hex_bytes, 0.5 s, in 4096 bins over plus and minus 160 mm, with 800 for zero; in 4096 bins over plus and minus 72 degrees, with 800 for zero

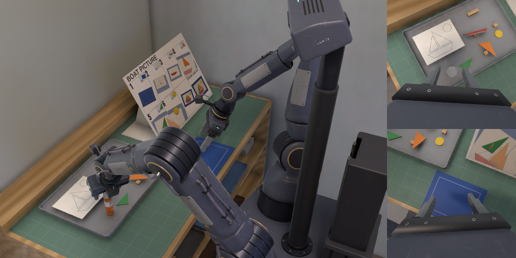R 20 969 1240, -44 90 0, 0 0 100, 80. L -276 954 973, -24 88 42, 87 0 50, 55. Base. Camera 1053, -1 60 80, 100 1 0

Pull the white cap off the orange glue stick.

80080080080080080045D7FE805809800800800DDF800800800
